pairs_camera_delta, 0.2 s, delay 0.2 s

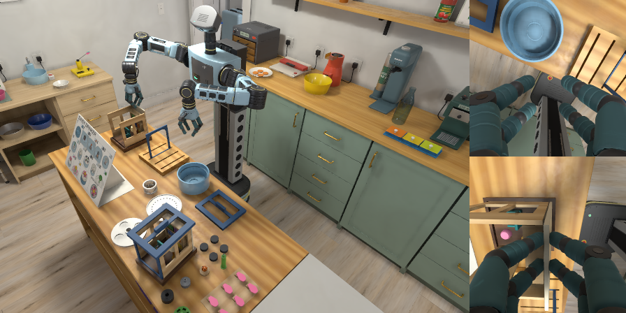R -591 -311 1750, -6 80 59, 68 -40 61, 1, tips 18 -9 131, 19 8 131, -19 7 131, -19 -10 133. L -214 -124 1435, -4 77 63, -93 -26 26, 28, tips 19 22 131, 19 -22 131, -19 -22 131, -19 22 131. Base. Camera 1100, 4 -77 -63

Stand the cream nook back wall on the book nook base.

R: position x=+0 y=+6 z=+5 grip=-1 thumb thumb_x=+0 thumb_y=+9 thumb_z=-4 index index_x=+0 index_y=-11 index_z=-5 middle middle_x=+0 middle_y=-13 middle_z=-6 ring ring_x=+0 ring_y=+10 ring_z=-4 | L: rotation rx=+0.1 ry=+0.0 rz=+0.0 grip=+1 thumb thumb_x=+0 thumb_y=+0 thumb_z=+0 index index_x=+0 index_y=+0 index_z=+0 middle middle_x=+0 middle_y=+0 middle_z=+0 ring ring_x=+0 ring_y=+1 ring_z=+0 | base forward=+0 left=+0 turn_left=+0.0
